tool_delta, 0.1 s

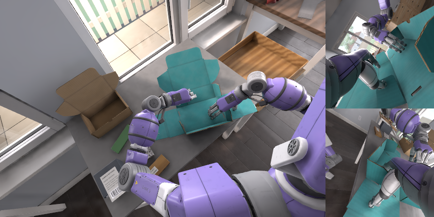R 191 779 341, -2 100 2, -96 -2 -29, 96, tips 15 -12 123, 21 106 124, 4 107 125, -13 107 122. L 25 729 411, 32 81 49, -91 40 -7, 29, tips 14 -17 124, 15 -79 125, 6 -44 74, -10 -40 66. Base. Camera 795, -13 89 44, 99 14 0

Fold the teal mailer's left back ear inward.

R502496510505502500492t500500500i499500500m501488503r500500500 L501498520500500500500t500500500i500500500m500501500r500500500 B500500500
